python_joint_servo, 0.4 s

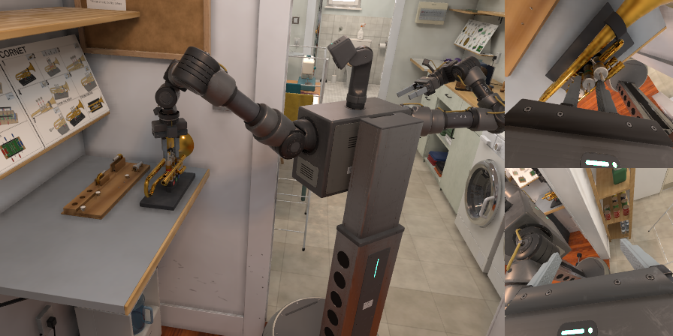R joints 88 124 -42 125 -61 77 -92, 196 -428 301, 32 81 -49, 87 -46 -18, 110. L joints 5 129 -11 117 -67 32 -67, 323 560 149, 0 -1 -100, -9 -100 1, 28. Torso joints 714. Base. Camera -888 944 699, 78 -46 -43, -49 -87 5
right.servo_j([1.529, 2.160, -0.730, 2.176, -1.061, 1.346, -1.609])
right.gripper.move(0.110)
left.servo_j([0.094, 2.245, -0.190, 2.037, -1.166, 0.564, -1.175])
left.gripper.move(0.028)
torso.move(0.714)
base.move(0.000, 0.000, 0.000)

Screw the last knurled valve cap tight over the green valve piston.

right.servo_j([1.531, 2.161, -0.729, 2.177, -1.061, 1.346, -1.607])
left.servo_j([0.093, 2.246, -0.188, 2.035, -1.170, 0.566, -1.143])
left.gripper.move(0.000)
